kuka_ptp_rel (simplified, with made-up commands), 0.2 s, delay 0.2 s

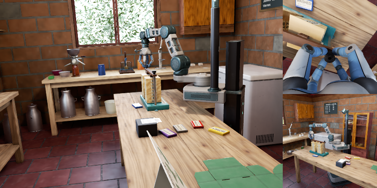R joints -13 37 20 80 0 80 51, 599 -131 302, 0 0 -100, 25 -97 0, 24, tips 0 -22 156, 22 0 156, 0 21 156, -21 0 156. Torso joints 594. Base. Camera -449 1860 567, 48 -85 -22, -88 -48 -5

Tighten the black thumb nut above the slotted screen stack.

PTP_REL {A1 -2.02, A2 2.27, A3 0.55, A4 -0.78, A5 1.28, A6 -0.07, A7 21.54}
GRIP(9.7)
